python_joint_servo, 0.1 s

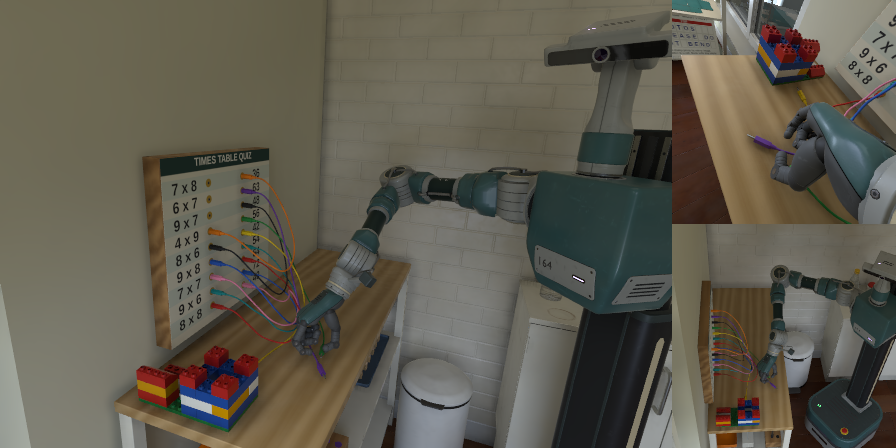R joints 83 65 -111 115 -138 36 -106, 506 -172 22, -3 24 -97, 99 11 0, 11, tips 18 29 106, 18 65 108, 6 43 74, -10 40 66, -21 39 59. Torso joints 591. Base. Camera 667 543 511, -24 -93 -26, -97 24 5
arm.servo_j([1.442, 1.131, -1.940, 2.002, -2.412, 0.622, -1.856])
arm.gripper.move(0.011)
arm.move_thumb(0.018, 0.029, 0.106)
arm.move_index(0.018, 0.065, 0.108)
arm.move_middle(0.006, 0.043, 0.074)
arm.move_ring(-0.010, 0.040, 0.066)
arm.move_little(-0.021, 0.039, 0.059)
torso.move(0.591)
base.move(0.000, 0.000, 0.000)

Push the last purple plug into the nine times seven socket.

arm.servo_j([1.427, 1.116, -1.931, 2.002, -2.434, 0.634, -1.830])
arm.move_thumb(0.018, 0.028, 0.106)
arm.move_index(0.017, 0.065, 0.108)
arm.move_ring(-0.010, 0.040, 0.065)
